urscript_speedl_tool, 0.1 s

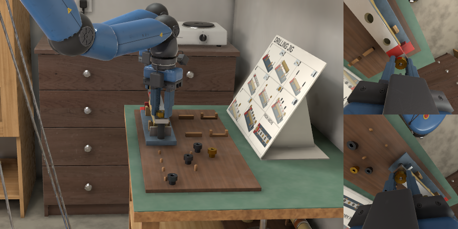R -10 452 1415, 0 100 0, -89 0 45, 28. L -40 452 1683, 0 100 0, -80 0 60, 29. Base. Camera 1295, 1 31 95, 100 -4 0

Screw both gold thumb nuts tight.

speedl(in_tool([0.001, 0.000, 0.000, 0.04, -0.06, -0.04]), a=5) # right
rq_move(138) # right
speedl(in_tool([-0.001, 0.001, 0.000, 0.05, 0.05, 0.03]), a=5) # left
rq_move(150) # left
set_base([0.000, 0.000, 0.00])
